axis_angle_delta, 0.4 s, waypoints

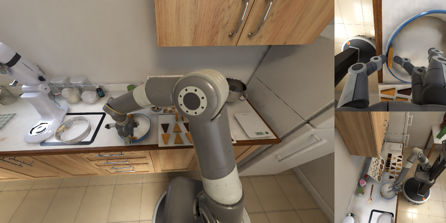R 335 465 61, 4 1 -100, 97 24 4, 18, tips 0 -22 175, 30 105 172, 0 19 178, -30 101 173. Base. Head 11 47. Camera 18 172 695, 67 13 -73, 18 -98 0

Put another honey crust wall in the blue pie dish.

position: 0.8 -1.0 3.2; rotation: -0.01 0.00 -1.00 3.5; gripper: 2.0; thumb: 0.0 -0.1 0.1; index: 0.0 1.9 -1.4; middle: 0.0 0.2 0.0; ring: 0.0 2.3 -1.5
base: 0.0 0.0 0.0
head: -0.1 0.0
